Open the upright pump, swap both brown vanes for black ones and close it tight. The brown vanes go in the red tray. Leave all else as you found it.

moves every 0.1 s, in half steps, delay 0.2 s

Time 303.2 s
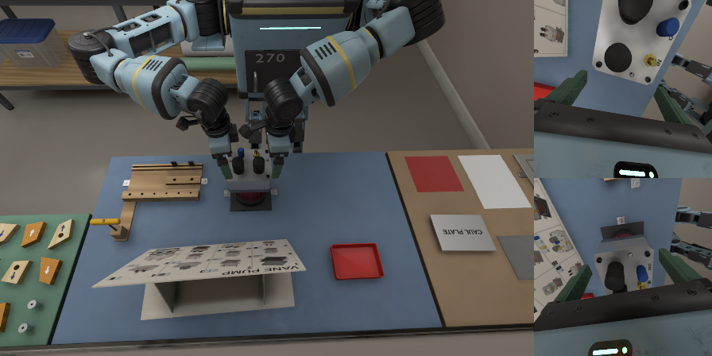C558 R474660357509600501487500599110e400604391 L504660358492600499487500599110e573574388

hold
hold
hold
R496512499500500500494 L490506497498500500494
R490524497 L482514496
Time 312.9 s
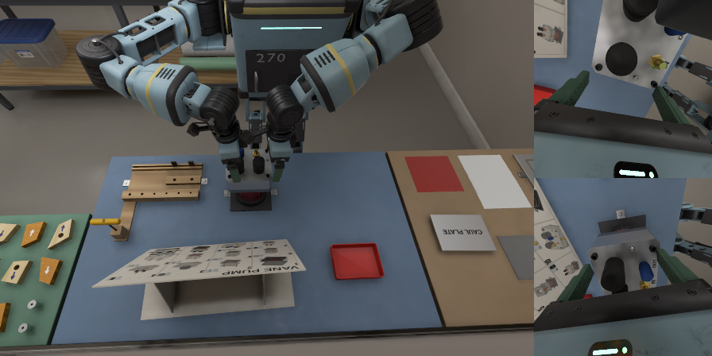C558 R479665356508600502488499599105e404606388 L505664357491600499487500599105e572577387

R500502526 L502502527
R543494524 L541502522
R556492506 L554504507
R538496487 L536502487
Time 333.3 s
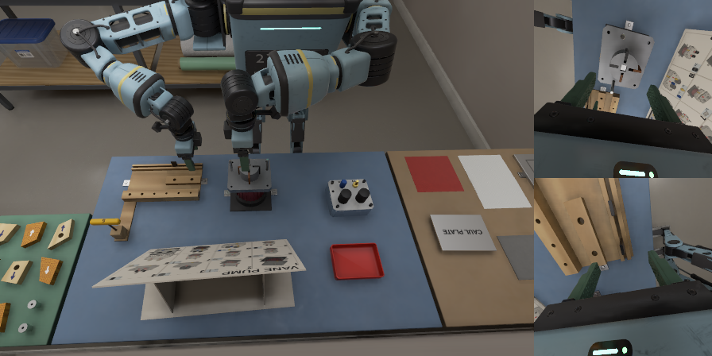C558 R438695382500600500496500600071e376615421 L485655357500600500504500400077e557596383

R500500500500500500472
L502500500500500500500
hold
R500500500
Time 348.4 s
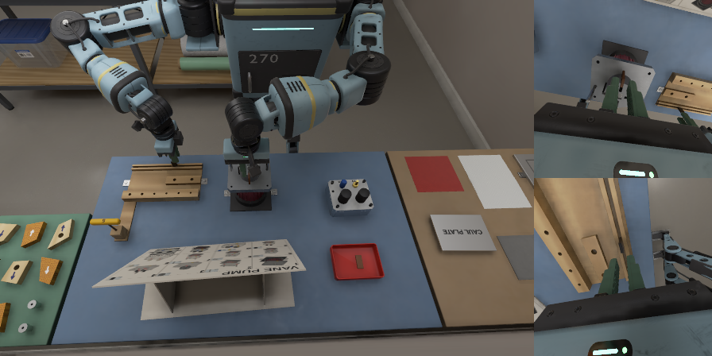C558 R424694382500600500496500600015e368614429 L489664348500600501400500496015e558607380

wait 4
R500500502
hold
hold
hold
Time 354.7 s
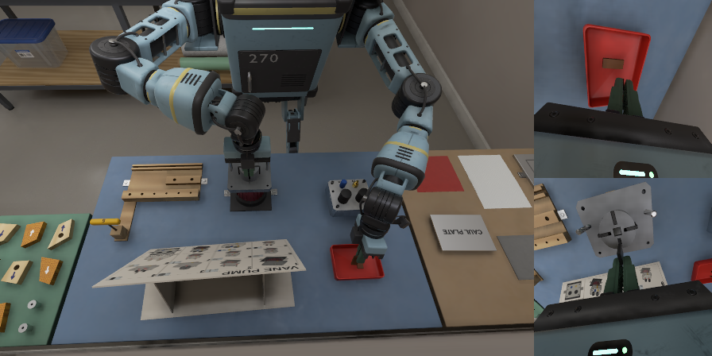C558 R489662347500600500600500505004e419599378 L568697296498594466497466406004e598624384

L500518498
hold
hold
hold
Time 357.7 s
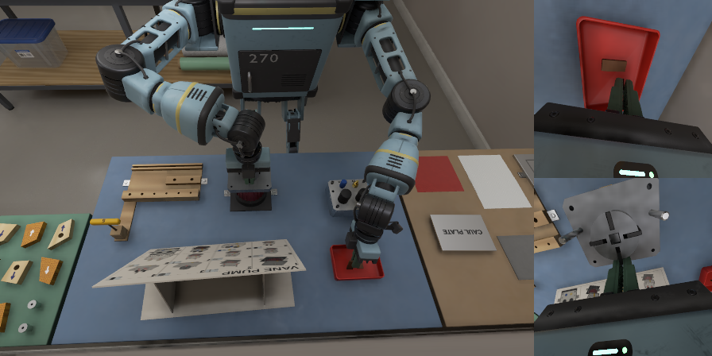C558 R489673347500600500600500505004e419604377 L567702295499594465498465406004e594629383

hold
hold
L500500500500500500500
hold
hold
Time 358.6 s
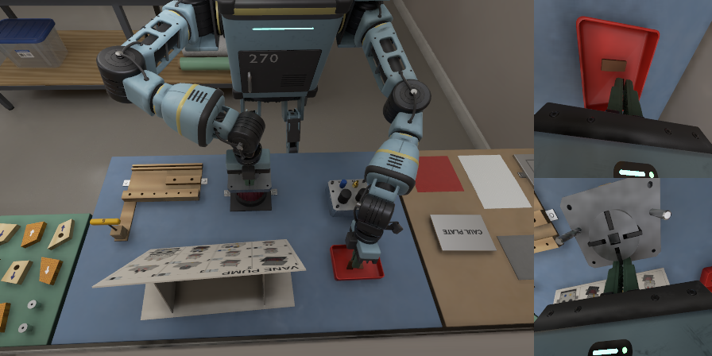C558 R489674347500600500600500505006e419604377 L567702295499594465498465406012e594629383

hold
R500496498 L500496502
R500482500 L499484510502500500500
R500468500 L500468516
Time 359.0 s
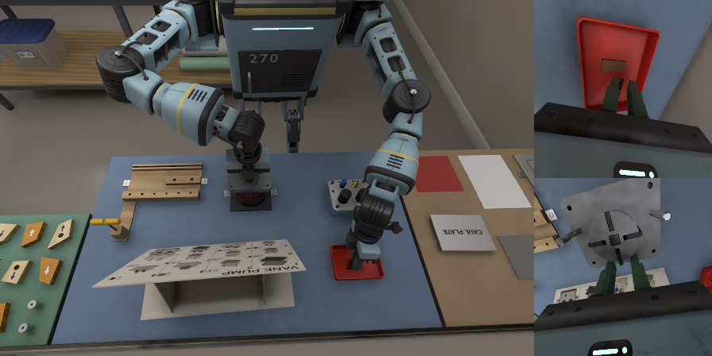C558 R489674347500600499600500505025e419604377 L567702295499594465498465406015e594629383

R500456502 L503456521
R500454502 L504452519
R500462500 L502458516
R500474500 L499470510
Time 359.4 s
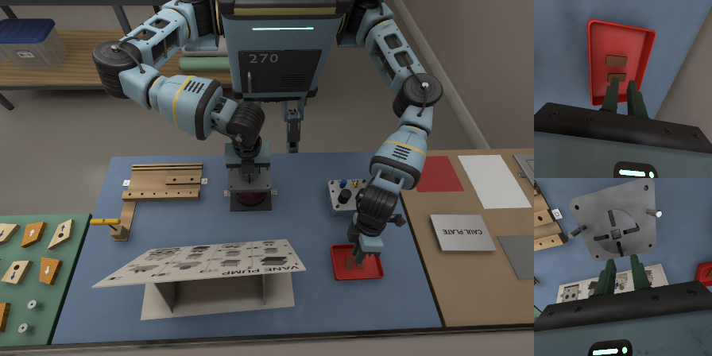C558 R489666347500600499600500505025e419602377 L567695298499594465498465406015e599625384

R500486500 L499484506
R500496500
hold
hold
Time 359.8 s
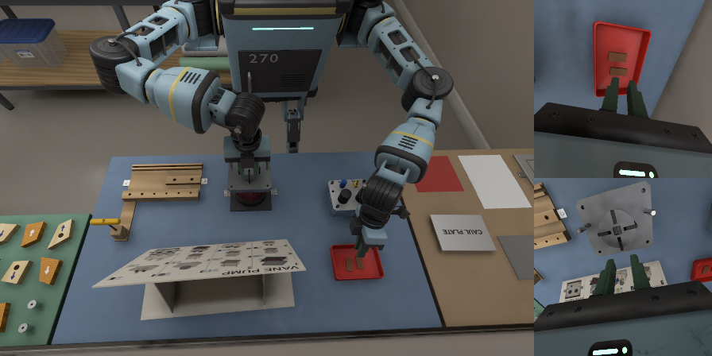C558 R489661347500600499600500505025e418599378 L567689300499594465498465406015e604621385

hold
R508494501502492500540 L501490504508492499540
R516488500502482498540 L507478511516480500540
R526482500500472498540 L510462517524466501540
R536480501498464500540e527486494 L513452524532452502540
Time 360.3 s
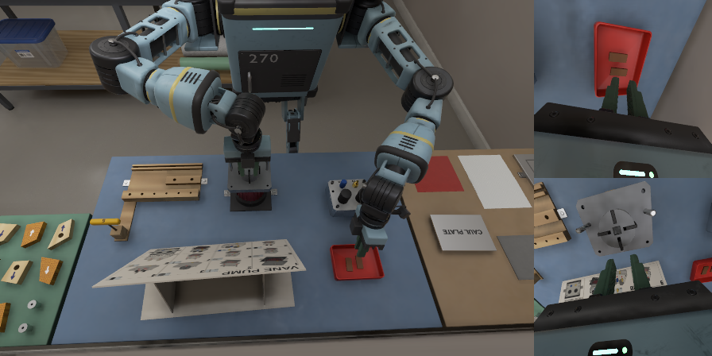C558 R490661347500600500600500507030e419599377 L567689301500595468499468405015e603620385

R550482503494454499540e538486491 L514448532534436505540
R560488502492446497530e540494489 L519452541531422506540
R570496501489440494500e544504488 L526468548524410503530
R579498501487436492500e548506488 L527480552516402500500
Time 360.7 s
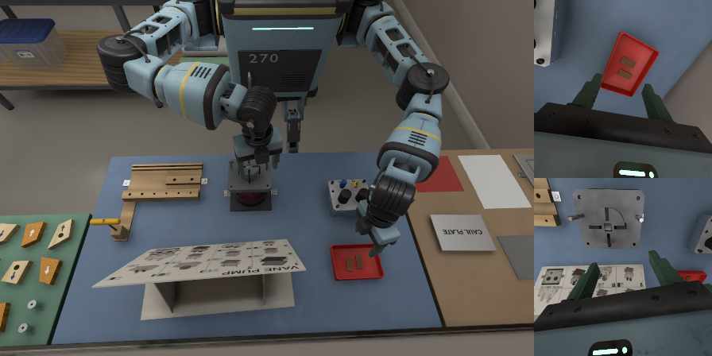C558 R497657347501600498594500533088e425597376 L569679306504599489533488406073e597615382

R585498501487434490500e546508490 L529488554512398498500
R584500503489436488500e544514492 L529498554511398495500
R584502505492436487500e544518492 L529500554511398495500
R584502503492434485500e543520494 L527496554510396497500
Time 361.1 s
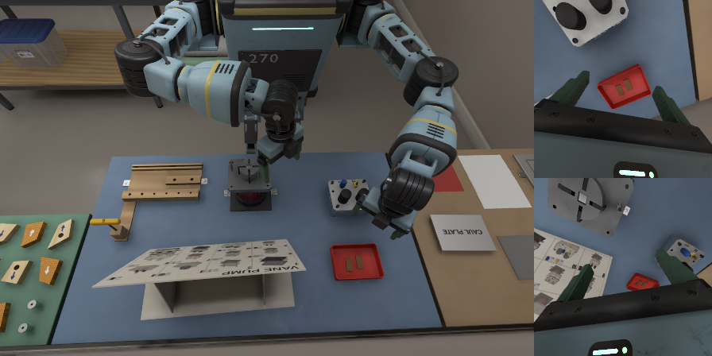C558 R516656348510599492565500576103e437599373 L576674318503600508591501458103e605612385

R582518507494436485500 L525502554512396500500
R580524507496440485500 L525498552512398502500
R570538505497450490500 L525502552512398504500
R558550504497462492500 L523504552509398505500
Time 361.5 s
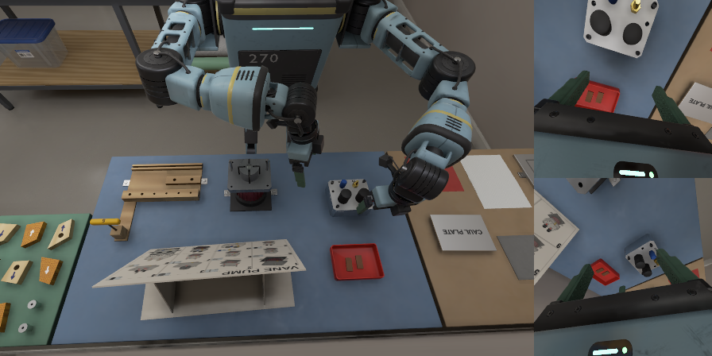C558 R534658349525597495523499597103e447605372 L581673329495599516595500532103e618612392

R544564504499476494500 L523506552507398507500e576500563
R530574504501486496500 L524510550507398509500e575500571
R518574500 L524514546505408511500
R512572500e516532504 L523524541503422508500
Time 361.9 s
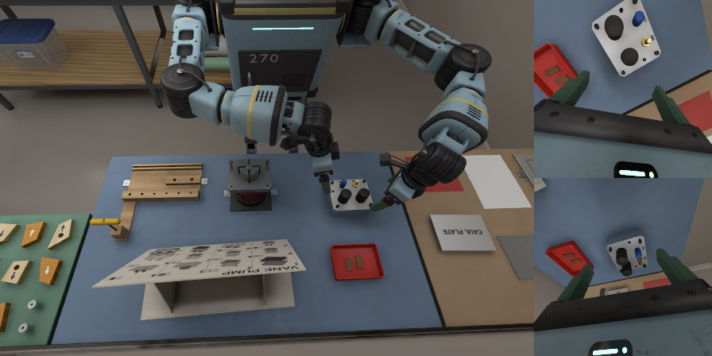C558 R545670350531595501498499600103e455615372 L587674340479597512547500588103e634613405

R510562501 L521540537501446506500
R508550501 L518552531501470504500
R506534499 L513550522
R502524498 L506538513500498500500
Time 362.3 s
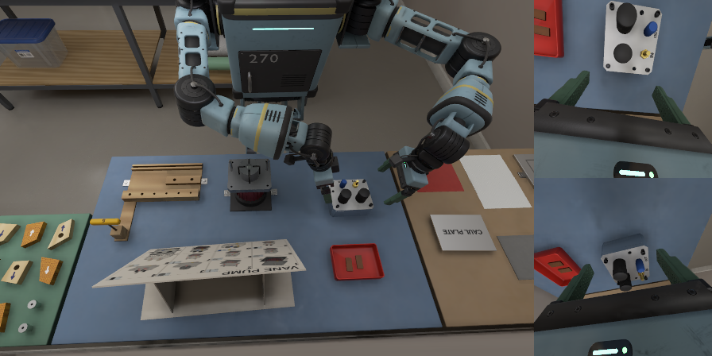C558 R548683351531595502496499600103e458620373 L591679348470595501501500600103e642615415

R502512500 L503522506
R500506500 L501510504
hold
R500500500
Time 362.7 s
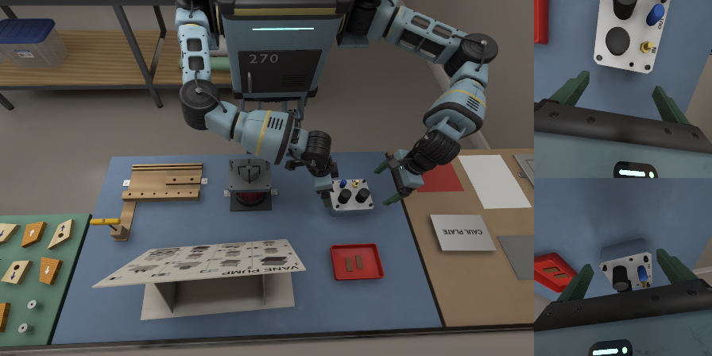C558 R549689350531595502497499600103e459624373 L593688351469595500496499600103e644618419

hold
hold
R502518498 L498520498500498500500
R504540499498498500500 L496540497500496500500
R508564497498496500500 L492562497500496500500
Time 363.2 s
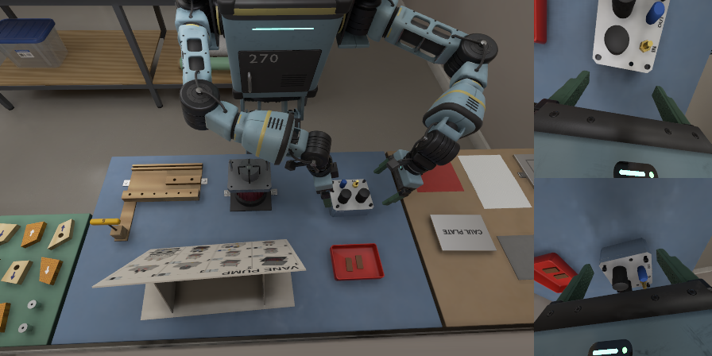C558 R549690350531595501497500600103e460624374 L593689351469595499496499600103e644618418

R513572496498496500500 L489570494498496500500
R516564498 L484562498
R518542500 L484542498
R516520500e523504507 L484520500e491502491
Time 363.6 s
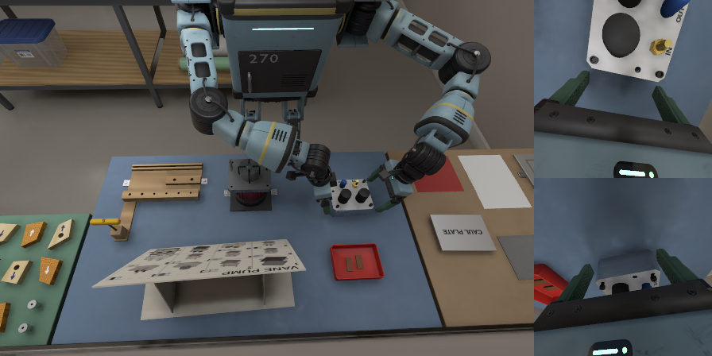C558 R551703350531595502494500600103e463631375 L591702351470595498493499600103e642623416

R516508502500500500500 L484508502
R520500503 L480498499
R530500504 L472498500500500502500
R536498505 L466498499
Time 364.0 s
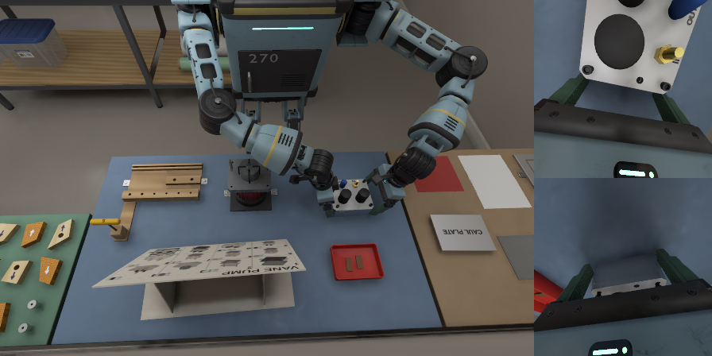C558 R553706350530595502494500600104e468633377 L589705351471596498492500600104e640625414

R539498507 L460498499
R541498508 L460500499499502508497
R541498508499502490495 L460500499499504510506
hold
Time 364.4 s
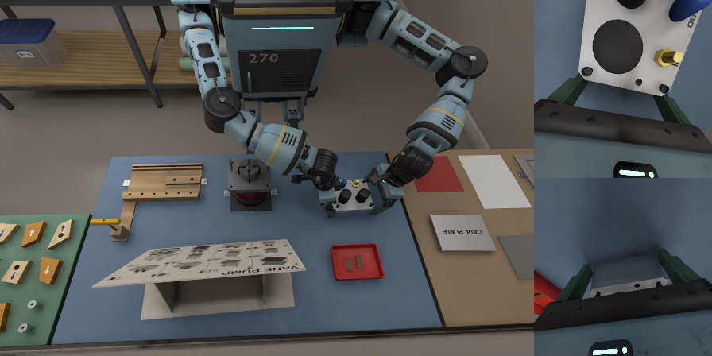C558 R554707350526596502493500600107e471633378 L588705351474596498491500600107e640624414

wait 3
R539498509 L460500499
R537496509 L460498501
R537488509 L460490501
R537476509 L460478501
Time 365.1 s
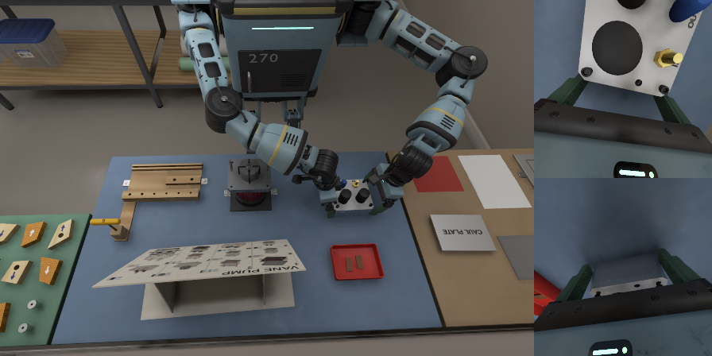C558 R554707350525597502493500600107e471633378 L588705351474597498491500600106e640624414

R537464509 L460466501
R537452509 L460456501
R537450511 L459456503
R537452511 L459458503
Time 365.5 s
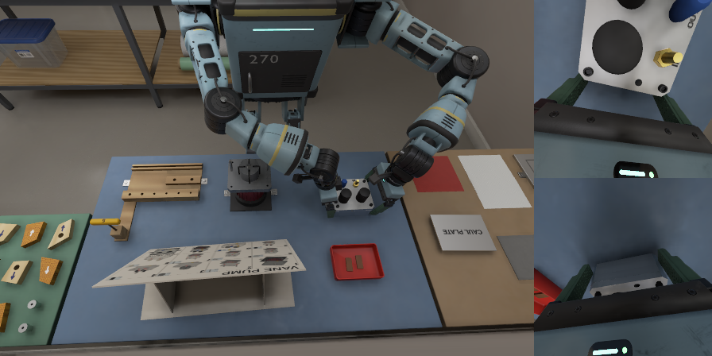C558 R554705350525597502494500600107e471632378 L588703350475597497491500600107e640623414

R537462509 L460468501
R537474511 L460480501
L459488503
hold
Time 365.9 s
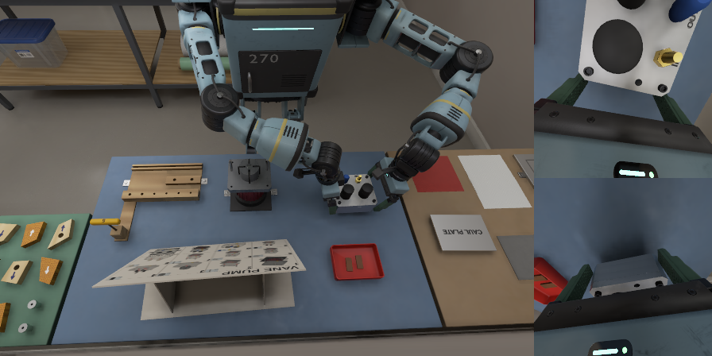C558 R554699350524597502494500600107e470629377 L588697351475597498491500600107e641621415

hold
R537472511 L458478500
R535458511 L453466502
R531442510e493474493 L449448501
R529430512e487468490 L447436503
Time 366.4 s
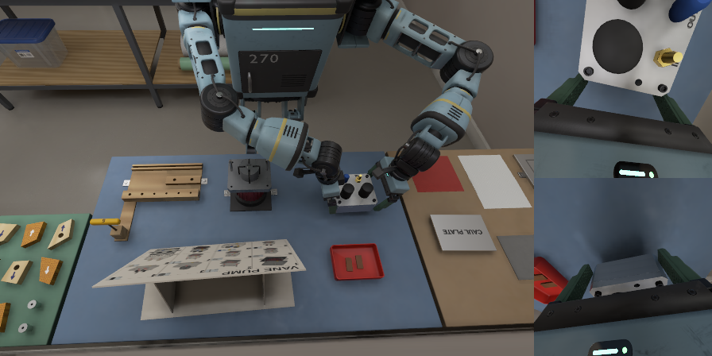C558 R554697350524597502494500600107e469627376 L588695351475597498491500600107e641620415

R526414514e483462490 L445422503
R524404513e481460491 L445412503
R522396513e479456493 L441402502
R518398515e477456493 L437404504
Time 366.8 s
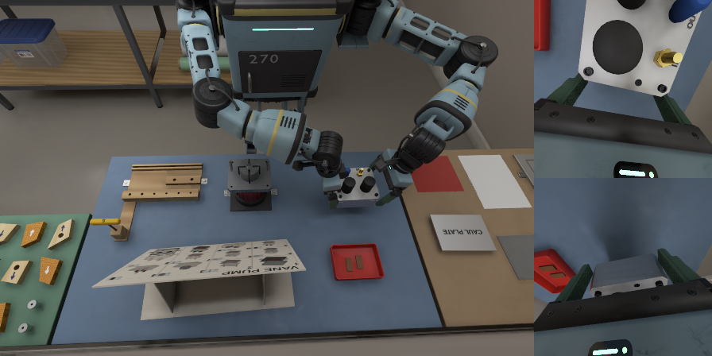C558 R551685350524597501494500600107e465619374 L586683351475597498491500600107e642615415

R506400515e467458493 L427406504
R496406518e456462494 L417412505
R479420517e442470494 L400424505
R467438520e432480497 L388442507e467476459
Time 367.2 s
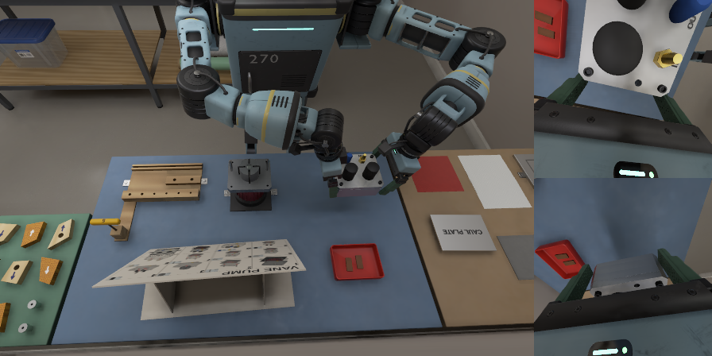C558 R547669350524597501494500600107e460611372 L581667351475597498492500600107e641610414

R457454520e421490499 L378458508
R451464520500500482500e417496505 L374470509
R449478521e416504509 L371482511498502514500
R447484519e416506513 L370484509
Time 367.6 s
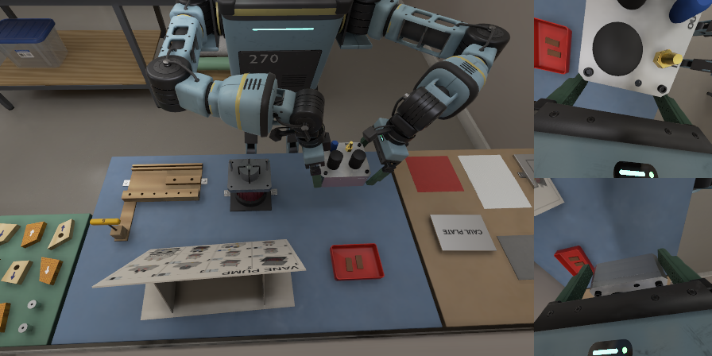C558 R533658351524597501495500600107e445605372 L567656352475597499493500600107e635604407

R445488519 L370488509
R445488519 L370488509498502516500
R445486519 L372488509
R447488519500500486500 L371488511496502516500
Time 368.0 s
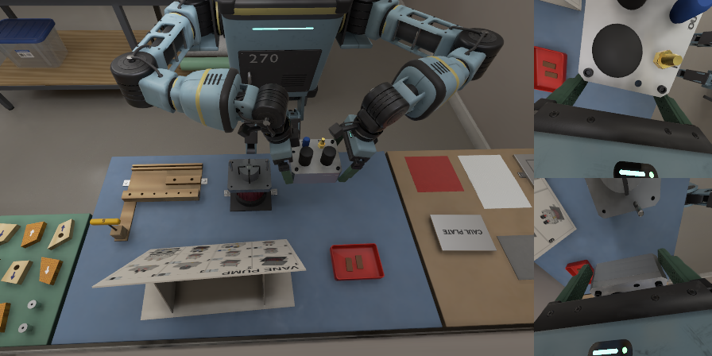C558 R511658353525597501496500600107e421606376 L545656354476597500493499600107e622602395

R445488519e427504534 L371488511
R445488517e428504539 L374486509
R449490515e432508541 L376488509496502518500
R455492516e440512540 L382490508
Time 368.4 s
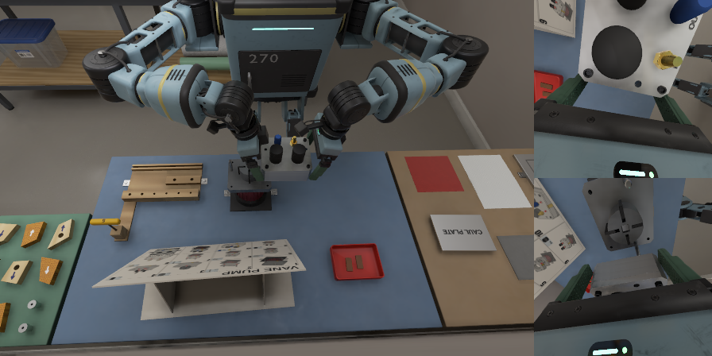C558 R492658355525597500497500600107e404607384 L526656356476597500494499600107e607601387

R466492516e448510537 L394490508
R478494513 L406490507
R496494512 L425488506
R511492512 L437486506
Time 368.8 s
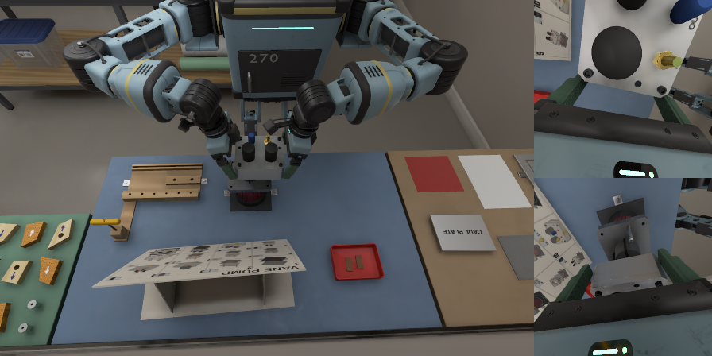C558 R476658356525597500497501600107e393608392 L510657357476597500495499600107e595601382

R523490509 L451486503
R529490508 L457486502
hold
L463484503
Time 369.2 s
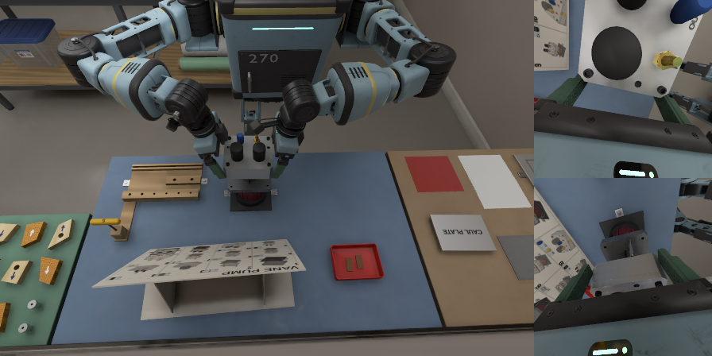C558 R471659357525597500497500600107e390608394 L505658357476597500495499600107e592601381

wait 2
R537492509500496484500 L465484507496498514500
R537496511500494482500 L464486509496496512500e492492499
Le494492499
L463486505
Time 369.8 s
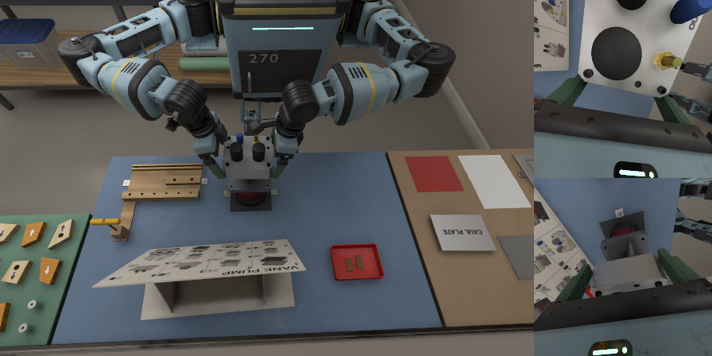C558 R471659357526597500497501600107e389609395 L505658358477597500494499600107e591600381

R537488507500496486500
R537488507
hold
hold
